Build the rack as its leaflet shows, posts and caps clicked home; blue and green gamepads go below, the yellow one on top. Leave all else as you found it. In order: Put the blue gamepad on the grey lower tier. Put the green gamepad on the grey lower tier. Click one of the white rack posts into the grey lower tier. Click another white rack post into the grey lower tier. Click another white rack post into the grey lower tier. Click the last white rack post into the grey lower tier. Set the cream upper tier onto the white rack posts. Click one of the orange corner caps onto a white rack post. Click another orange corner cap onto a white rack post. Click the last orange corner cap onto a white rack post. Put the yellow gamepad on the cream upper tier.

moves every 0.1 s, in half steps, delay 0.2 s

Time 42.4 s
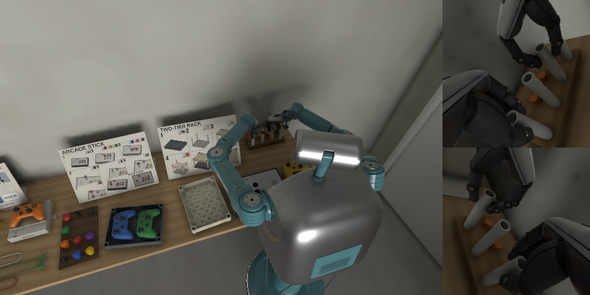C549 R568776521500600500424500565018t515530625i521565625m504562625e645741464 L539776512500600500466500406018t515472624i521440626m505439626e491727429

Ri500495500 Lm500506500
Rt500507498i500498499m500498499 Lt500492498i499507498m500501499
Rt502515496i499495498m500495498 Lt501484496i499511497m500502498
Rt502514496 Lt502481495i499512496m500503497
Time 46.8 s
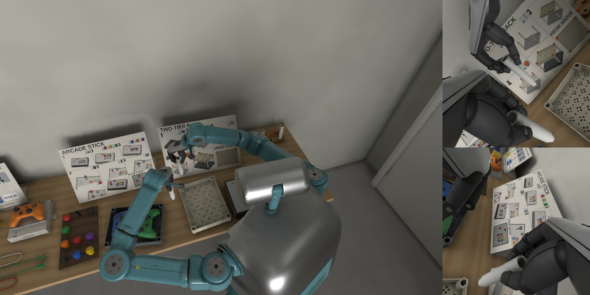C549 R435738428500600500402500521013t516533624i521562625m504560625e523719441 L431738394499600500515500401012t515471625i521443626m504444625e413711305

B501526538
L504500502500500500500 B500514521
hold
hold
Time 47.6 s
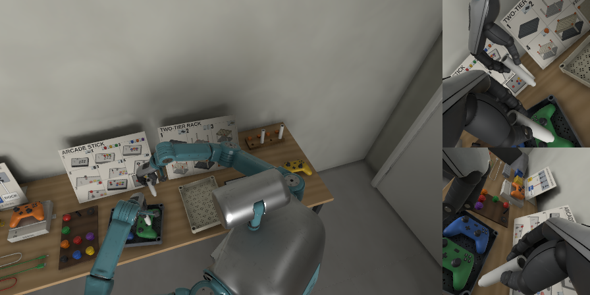C549 R416738406500600500400500509013t516533624i521562625m504560625e502719429 L416738372500600500526500404012t515471625i521443626m504444625e408711281

hold
R500528507500498500500 L506526491502500499500
R500558514501498502500 L512554482503498498500
R501584519501496502500 L515580477503496498500
R501592519501496502500 L515590477503496498500
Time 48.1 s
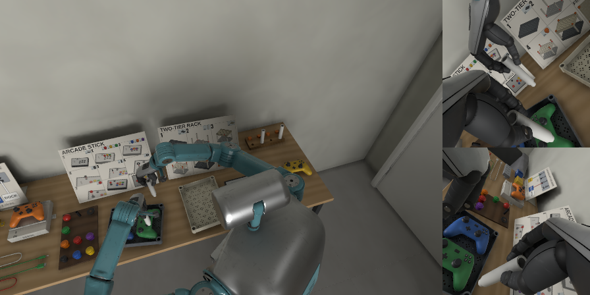C549 R416740407500600500400500508013t516533624i521562625m504560625e502720430 L416740372500600501526501404012t515471625i521443626m504444625e408712279

R499582513 L511580485502498496500
R499560506 L505558494i498519492m501503499
R501530502t500513496m501494497 L502532499
R501510502
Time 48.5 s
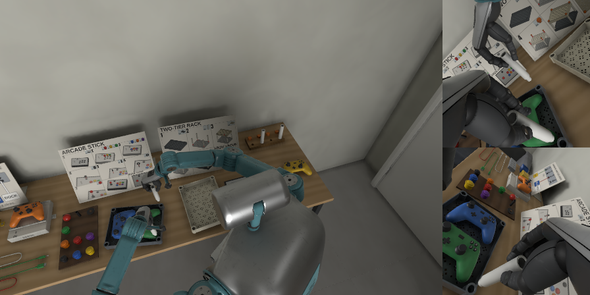C549 R416758410499600501400499506013t516533624i521562625m504560625e506731432 L419757368502600503529502404012t515471625i521443626m504444625e409720272

hold
Li502518492
R500504497 L500504500t502485496i503514495m500501500
R500522500 L500522503t501485496
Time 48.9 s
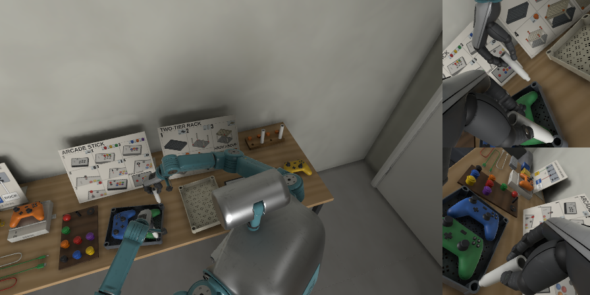C549 R416762411499600501400499506013t515533624i521562625m504560625e507734432 L420761367502600503529502404013t516471625i517443626m504444625e410722272

R501538502499498498500 L499540506497502500500
R501538502 L499538506m500502499
R500526500 L500528503499500498500
R500518500 L500520500e500500500
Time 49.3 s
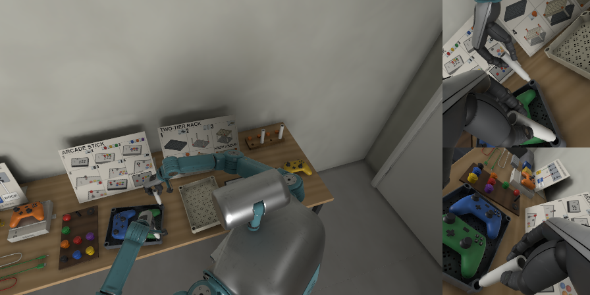C549 R416766411499600501400499506013t515533624i521562625m504560625e507736431 L419765368502600502528501404013t515471625i521443626m504443626e410724272

R500514500 L500516500e500498500
Lt503484496i498515494
R498504501 Lt503482494i498516493m500503498
Lt504480494i499517493m500504498
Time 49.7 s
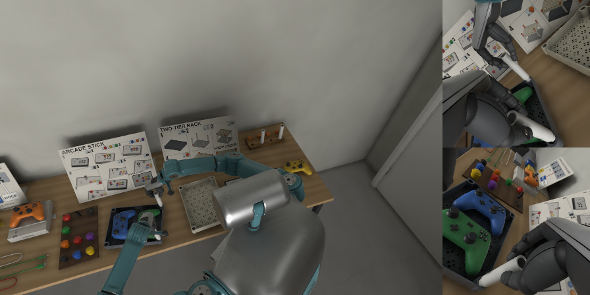C549 R416770411499600501400499506013t515533624i521562625m504560625e508738431 L419769368503600502528501404013t514471625i522443626m504443626e410724273

L502512499t504479493i500518492
Lt504479494i499517493
L500506500i498517493
L497498500
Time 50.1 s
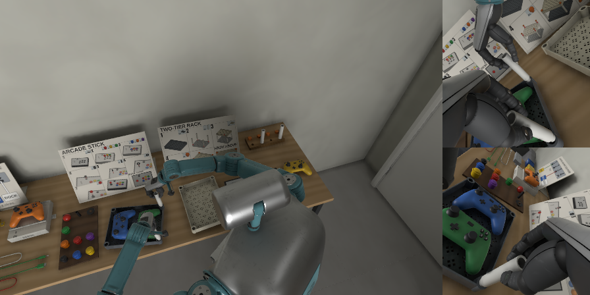C549 R416771411499600501400499506013t515533624i521562625m504560625e508738431 L419769368503600502528501404012t514471624i523444626m504444625e410725273

L497484500
L500470500
L503462500498500501500i496518492
L503466500497500500500
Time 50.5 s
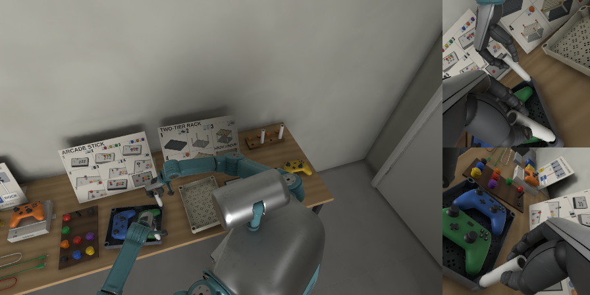C549 R416771411499600500400499506013t515533624i521562625m504560625e508738431 L419768368503600501528500404012t514471624i524444626m504444625e409724273

L500480500
hold
hold
hold
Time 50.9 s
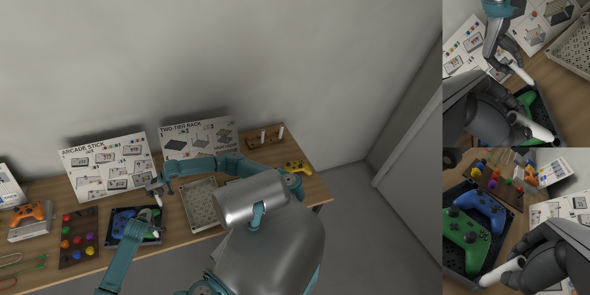C549 R416771411499600501400499506013t515533624i521562625m504560625e508738431 L419762368503600500528499404012t514471625i521443626m504444625e409721274

L502520499
L502540496501500502500t505479493m501502499
L500538497
L500526497501500502500
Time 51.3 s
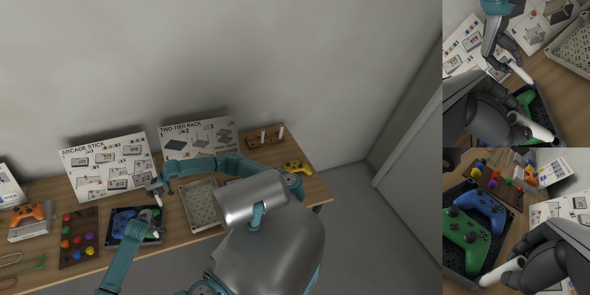C549 R416771411499600501400499506013t515533624i521562625m504560625e508738431 L419764368503600500528499404012t514471625i521443626m504444625e409722274

L500520500
L500516500
L500510500
hold
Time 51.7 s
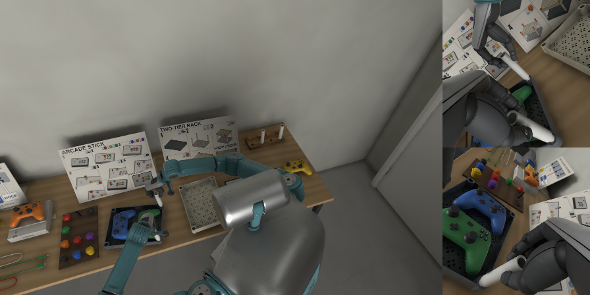C549 R416771411499600501400499506013t515533624i521562625m504560625e508738431 L420770368502600501528500404012t515471624i521443626m504444625e410725273

L500500500
hold
R500502500 L500502500t505478493i499520491
R500514500t501514496i499491497 L500514500t505477492m500503499
R500524500 L500524500t505476492
R500524500 L500524500
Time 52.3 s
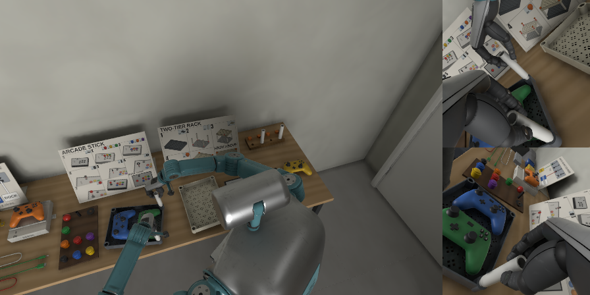C549 R416771411499600501400499506013t515533624i521562625m504560625e508738431 L419771368502600501528500404012t515471624i521443626m504444625e410726272

R501518502 L500518500
R501520502t501517494i500489496m500493497 L500522500
R500524503t501519493i499488496 L499524498
R500526503t502521493i499487496m500492497 L499524498
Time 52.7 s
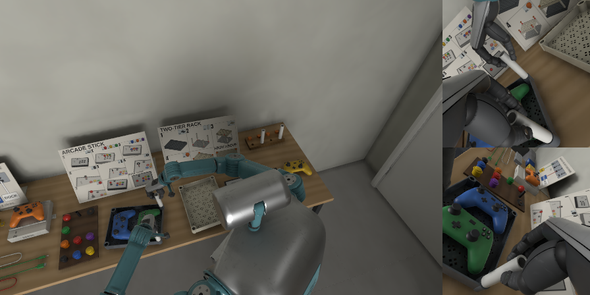C549 R416774410499600500400498506013t515533624i521561625m504559625e509740430 L420773368502600502528501404012t515471624i521443626m504444625e410727272

R500526503 L499526498t503476492i499517493m501506497
R500526503t502522492i500488496m501494498
R500528503
R500530503 L499526498
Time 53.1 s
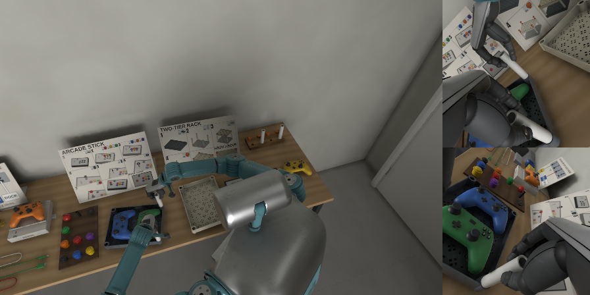C549 R416774410498600501400498506012t515533624i521560625m504559624e509740430 L420774368501600502528502404012t515471624i520444626m505445625e410727272

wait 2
R500518503t501511497i499494498m500497499 L499516498t501487497i500509497m500503499
R500506503t500500501i500499500m500499500 L499504498t500501500i500501500m500501500
R498506501t500499500i500501500m500501500 L499504498i500499500m500499500
R500506500t500499500i500502500m500502500 L499504498t500501500i499498500m500498500
Rt500499499i500502500m500503500 Lt500501500i499498500m500497500
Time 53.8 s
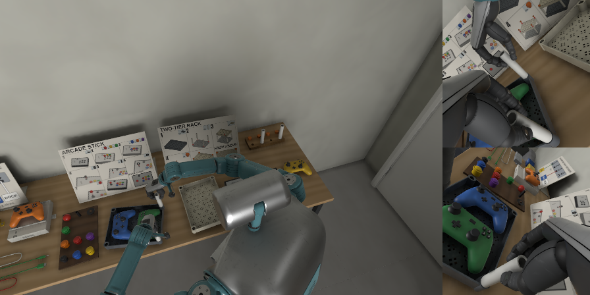C549 R416774411499600500400499506014t515531624i521561625m504559625e509740431 L420774368502600501528501404013t515472625i521443626m504444625e410727273

R500496500t500498499i500503500m500503500 L500496500t500502500i500498500m500497500
R500472500t500492499i500509500m500511500 L501472502t500507500i500488499m500488500
R500444500501500502500t500489500i500512500m500513500 L501442504501500502500t500511500i500481498m500484500
R506422501500500500500i500509501m500510501 L504424512501500504500t501508499i500486499m500486500
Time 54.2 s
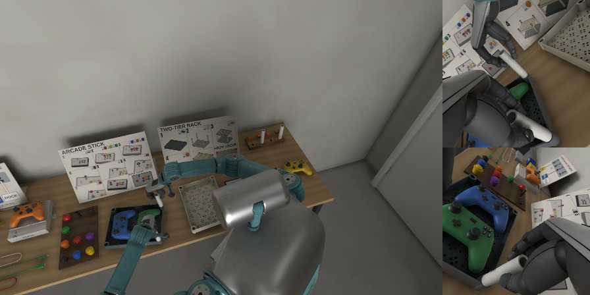C549 R416774411499600501400499506018t515529624i521564625m504562625e509740430 L419774368502600501528500404018t514474625i520440626m504442625e410727272

R516420508 L510424527498500504500t501503500i501494500
R544446535499502498500i500501500 L521450564497502502500t500499500i501500501
R576478559 L528480598e493488615
R592496572499502498500 L533496616t500499500i500501500e502492624
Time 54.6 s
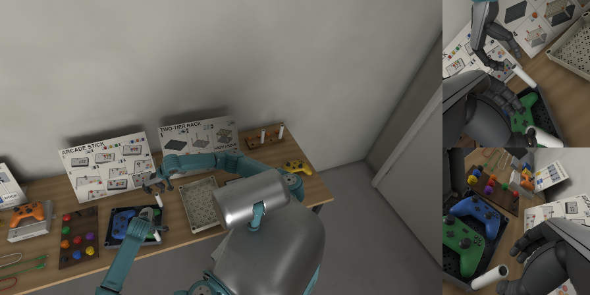C549 R417760411499600501400499506041t515519624i521575626m504575625e507734432 L420760371500600501528501404044t515483624i521423625m504425625e409722277

R594498571 L534496618
R593498566e592504550 L535496612
R589498564499502498500e592500543 L533498609501502502500
R572500554 L526500589
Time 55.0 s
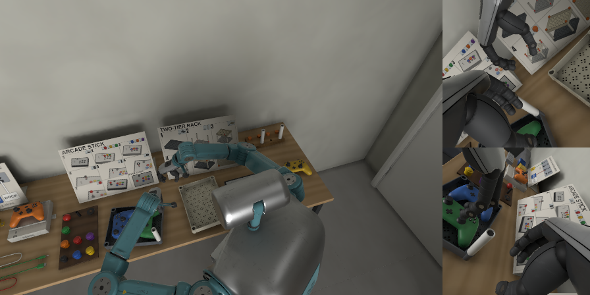C549 R435756425499600500400499507042t515518624i521575625m504575626e523736444 L427756393500600499528499404042t515482624i521425626m504425625e409720302

R551500538 L518500563
R524500517 L507500531
hold
R500502500
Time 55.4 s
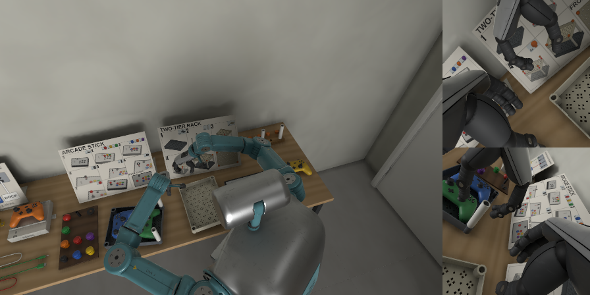C549 R451756436500600500400500508042t515518624i521575625m504575626e540736451 L433756413500600499527499404042t515482624i521425625m504425625e415719322

hold
L500502500
R500500500
hold
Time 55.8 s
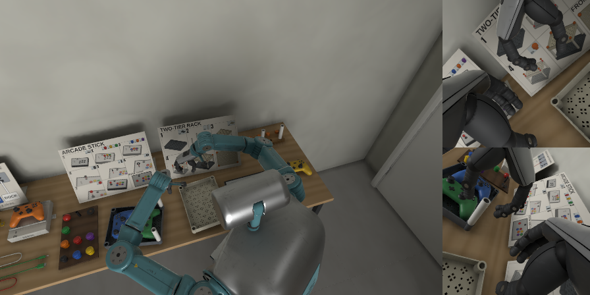C549 R451756436500600500400500508042t515518624i521575625m504575626e540736451 L433756413499600500527500404042t515482624i521425625m504425625e415719322

L500502500
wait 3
B499496495
B498486483
L502500503 B496473466
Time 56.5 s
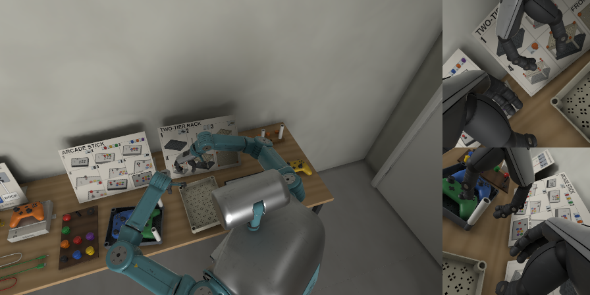C549 R451756436500600500400500508042t515518624i521575625m504575626e540736451 L433756413499600500527500404042t515482624i521425625m504425625e415719322

B493462450
B491454441
B491452438
B492455442
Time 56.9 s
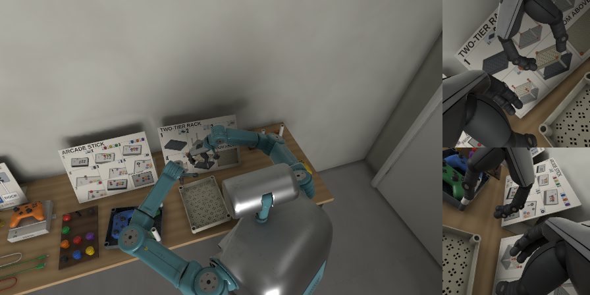C549 R476756455500600500402500520042t515518624i521575625m504575626e572736459 L455756434500600500515500401042t515482624i521425625m504425625e429719349

B493463451
B495474465
B498487483
B500493490
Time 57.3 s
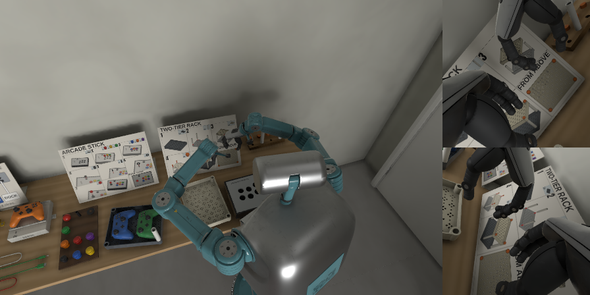C549 R515756475500600500407500536042t515518624i521575625m504575626e606736463 L490756458499600500498500400042t515482624i521425625m504425625e448719376

B502486481
B504472463
B505459448
B506452440
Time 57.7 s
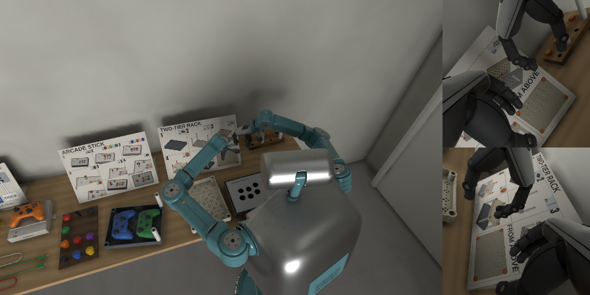C549 R523756478500600500408500540042t515518624i521575625m504575626e613736464 L498756463500600500494500400042t515482624i521425625m504425625e452719382

B506451439
B505455443
B504463453
B503476469
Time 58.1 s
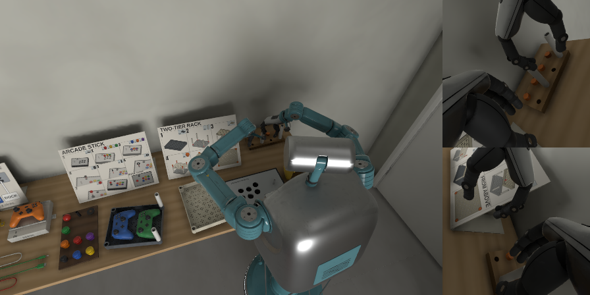C549 R564756497500600500417500555042t515518624i521575625m504575626e649736466 L537756485500600500477500403042t515482624i521425625m504425625e477719414

B501490487
hold
hold
hold
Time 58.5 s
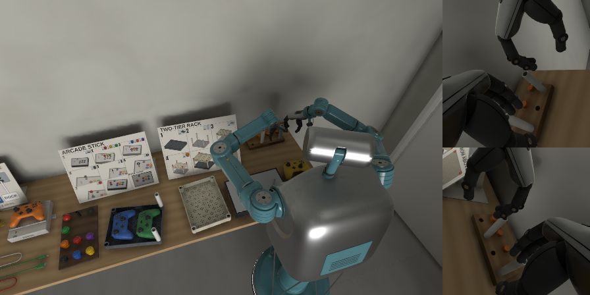C549 R590756504499600500423500563042t515518624i521575625m504575626e671736464 L562756495499600500467500406042t515482624i521425625m504425625e494719430

hold
hold
hold
R490500531 L490500531
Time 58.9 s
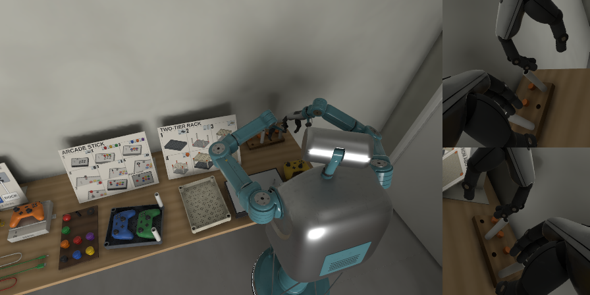C549 R589756503500600500423500563042t515518624i521575625m504575626e670736464 L560756495500600500467500406042t515482624i521425625m504425625e494719429

R481502567 L481502567
R474514592500502500500 L472514593500502500500
R472528596 L470526597
R479542571 L477540572502502499500
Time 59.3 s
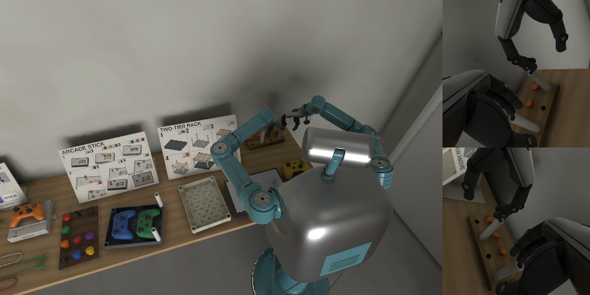C549 R587756510500600500423500563042t515518624i521575625m504575626e666735466 L558756501500600500467500406042t515482624i521425625m504425625e496719430

R489550540 L489548540
R498534514 L496534515
R500514503 L498512504
hold
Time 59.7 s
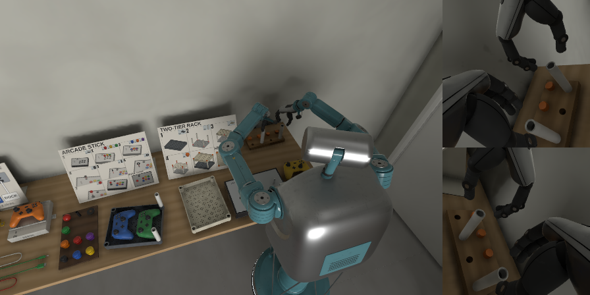C549 R582765525500600499423501564042t515518624i521575625m504575626e656736468 L554765516500600500466500406042t515482624i521425625m504425625e505723434

R500500500500502500500
hold
hold
hold
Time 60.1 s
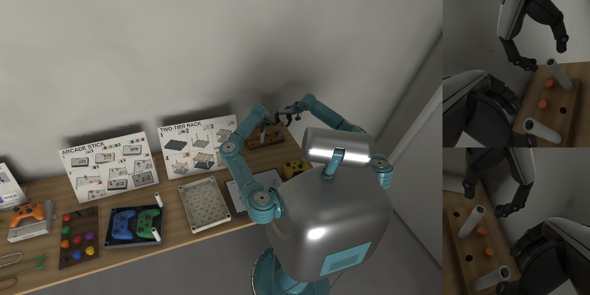C549 R582766525500600500423500564042t515518624i521575625m504575626e656736468 L554766517500600500466500406042t515482624i521425625m504425625e505724434

hold
R499500498
L499498498
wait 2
R498500501
hold
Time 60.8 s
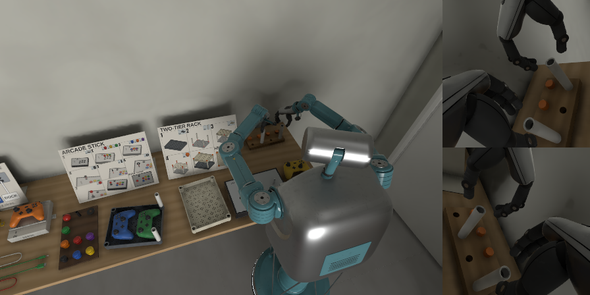C549 R582766525500600500424500564042t515518624i521575625m504575626e656736468 L554765516500600500466500406042t515482624i521425625m504425625e505724434

R500512500t500505500i500495500m500495500 L500512500t500495500i500505500m500504501
R502532499 L500534500498500501500
R503546500t500505500i500495500m500494500 L503548500t500495500i500505500m500505500
R501548502t500504500i500495500m500494500 L503548500t500496500i500505500m500506500e503518498
R500536500t500503500i500495500m500494500 L502536499t500496500i500505500m500506500e500512497
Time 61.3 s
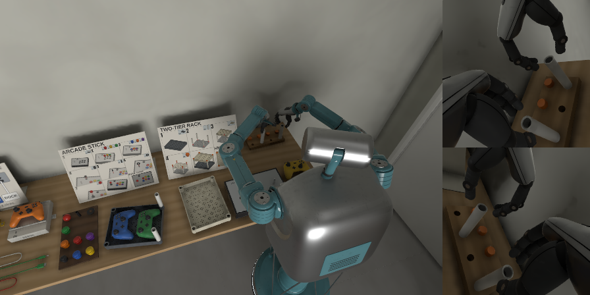C549 R582769525500600500423500564034t515522624i521571625m504571626e656738467 L554769516500600500466500406036t515479624i521428625m504427626e505725434

Rt500503500i500495500m500494500 L499518498t500496500i500505500m500505500
Rt500503500i500495500m500494500 Lt500495500i500505500m500506500
R500500500t500504500i500495500m500494500 L500500500t500495500i500505500m500506500
Rt500504500i500495500m500494499 Lt500495500i500506500m500506500
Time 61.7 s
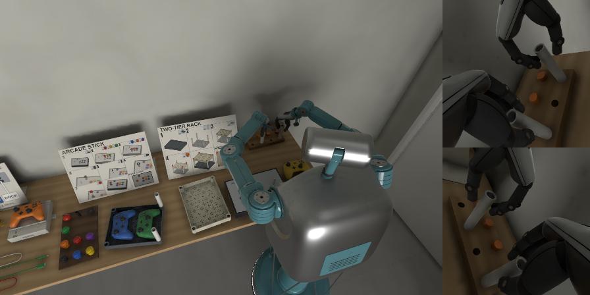C549 R582776525500600500424500564023t515526624i521565625m504563626e656741466 L554776516500600500466500406023t515474625i521435626m504435626e506728433

Rt500504500i500495500m500494499 Lt500495500i500506500m500506500
Rt499499500i500495500m500499500 Lt500500499i500500499m500506500
Rt500502500i500499500m500499500 Lt500494498i500504498m500502498
Rt500510497i499496498m500497498 Lt501485496i499508497m500502498
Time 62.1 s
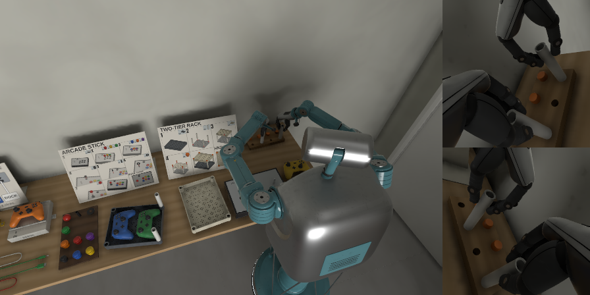C549 R582776525500600500424500564015t516528625i522559626m504558626e656741466 L554776516500600500466500406015t515471625i521440626m504441626e506728433

Rt501518495i499492496m500495497 Lt501483495i499509497m500502497
Rt501515496i499492497 Lm500504498
Li500510497m500505498
R500488500m500495498 L500488500
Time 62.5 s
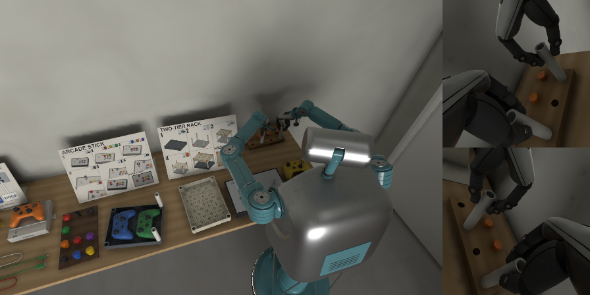C549 R582776525500600500424500564013t515530624i521559625m504558625e656741466 L554776516500600500466500406013t515469624i521440625m504441625e506728433

R500468500 L500470500i499511497
R500448500 L498450501t502485496
R500438500 L500438500i499512496
R500422500500498500500 L500424500t502484495m501505498
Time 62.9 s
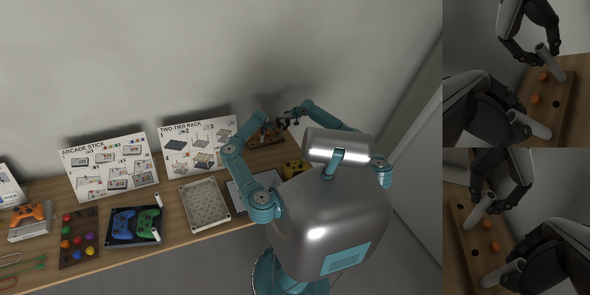C549 R582773525500600500424500564013t515530624i521559625m503558625e656740466 L554773516500600500466500406013t515468624i522440626m504441625e505727433

R500402500e493446515 L500404500
R492388496e487436516 L497390495
R481386487 L491388484t502483494
R458410468 L475408461i499513495m500506497e461452483
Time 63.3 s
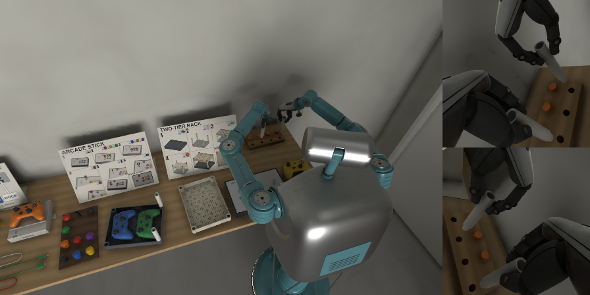C549 R582753525500600500423500564013t516530624i521559625m503558625e655728470 L554754517500600500466500406012t515468624i522440626m504441625e505716435

R431444448 L454440435e426472464
R412476435 L439470413500498500500t502482494i498514495e403494449
R406492432500498500500 L434490407t503481494
R419500440t500515496i499490497m501494498 L444500417497498500500
